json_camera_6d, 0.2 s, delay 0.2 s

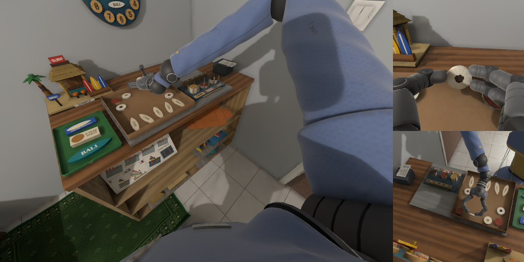R -331 -299 772, -60 -37 71, 78 -47 42, 38, tips 0 -31 159, 15 26 159, -15 33 161. Base. Camera 455, 0 -67 -74
{"arm": {"position": [-0.331, -0.299, 0.772], "rotation": [-0.181, -0.802, -0.570, 0.776, -0.472, 0.418], "gripper": 0.038, "thumb": [0.000, -0.031, 0.159], "index": [0.015, 0.026, 0.159], "middle": [-0.015, 0.033, 0.161]}, "base": [0.000, 0.000, 0.000]}

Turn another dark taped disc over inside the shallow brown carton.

{"arm": {"position": [-0.340, -0.294, 0.797], "rotation": [-0.145, -0.777, -0.612, 0.753, -0.488, 0.441], "gripper": 0.023, "thumb": [0.000, -0.025, 0.157], "index": [0.015, 0.025, 0.158], "middle": [-0.015, 0.025, 0.158]}, "base": [0.000, 0.000, 0.000]}
